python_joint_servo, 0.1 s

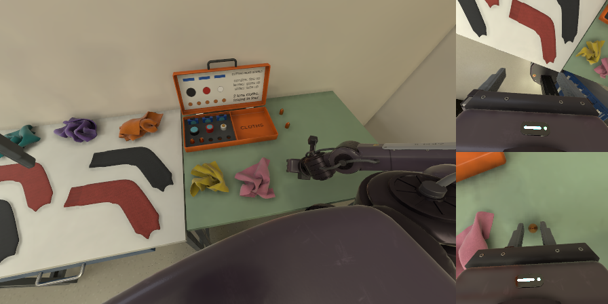R joints 67 104 -113 129 -21 -40 -60, 327 -433 30, 43 -24 -87, -50 -87 0, 34. L joints 164 40 -147 109 -78 47 -42, 428 280 377, 0 0 -100, 2 -100 0, 110. Torso joints 740. Base. Head -26 54. Camera 119 -33 641, 52 -25 -81, -43 -90 0
right.servo_j([1.162, 1.823, -1.971, 2.255, -0.361, -0.705, -1.045])
right.gripper.move(0.034)
left.servo_j([2.857, 0.694, -2.559, 1.904, -1.355, 0.823, -0.730])
left.gripper.move(0.110)
torso.move(0.740)
base.move(0.000, 0.000, 0.000)
head.move(-0.449, 0.949)

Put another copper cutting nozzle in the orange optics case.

right.servo_j([1.154, 1.815, -1.978, 2.250, -0.341, -0.708, -1.052])
